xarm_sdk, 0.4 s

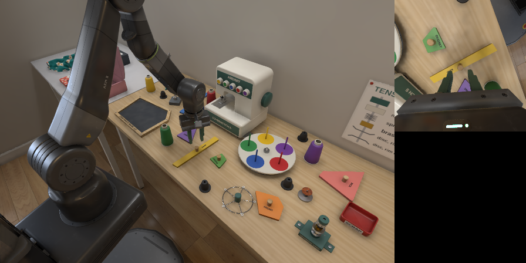R 482 -118 78, 0 0 -100, -74 67 0, 36. Base. Camera -74 -506 709, 62 42 -66, 52 -85 -5
arm.set_servo_cartesian([482.2, -118.2, 77.6, -180.0, 0.1, -132.4])
arm.set_gripper_position(278)
base.move(0.0, 0.0, 0.0)

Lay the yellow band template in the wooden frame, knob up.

arm.set_servo_cartesian([482.0, -118.5, 68.5, -179.8, 0.1, -132.2])
